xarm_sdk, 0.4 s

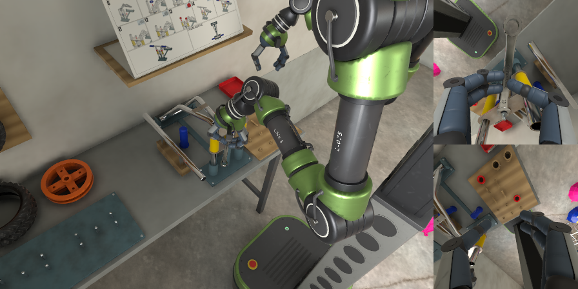R 455 -126 302, 0 0 -100, -54 -84 0, 48, tips 0 -33 145, 12 32 146, -12 32 146. L 344 180 216, 0 -1 -100, 80 61 0, 4, tips 0 11 128, 12 -11 131, -12 -11 131. Base. Camera -62 656 960, 44 -46 -77, -69 -72 4
right.set_servo_cartesian([454.7, -126.3, 301.8, 179.8, -0.1, -32.5])
right.set_gripper_position(326)
right.move_thumb(0.0, -33.4, 145.2)
right.move_index(11.5, 31.9, 146.5)
right.move_middle(-11.5, 32.2, 146.2)
left.set_servo_cartesian([344.0, 179.9, 215.9, -179.8, 0.5, 127.3])
left.set_gripper_position(29)
left.move_thumb(0.0, 10.5, 128.5)
left.move_index(11.5, -10.7, 130.9)
left.move_middle(-11.5, -10.9, 131.0)
base.move(0.0, 0.0, 0.0)

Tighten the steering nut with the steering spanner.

right.set_servo_cartesian([455.1, -126.3, 301.6, 179.8, -0.1, -32.5])
right.set_gripper_position(327)
right.move_thumb(0.0, -33.6, 145.3)
right.move_index(11.5, 32.0, 146.4)
right.move_middle(-11.5, 32.1, 146.3)
left.set_servo_cartesian([332.1, 184.6, 217.6, -179.8, 0.4, 129.4])
left.set_gripper_position(0)
left.move_thumb(0.0, 4.7, 124.7)
left.move_index(11.5, -7.4, 129.2)
left.move_middle(-11.5, -6.3, 128.5)
base.move(0.1, 0.0, 0.0)
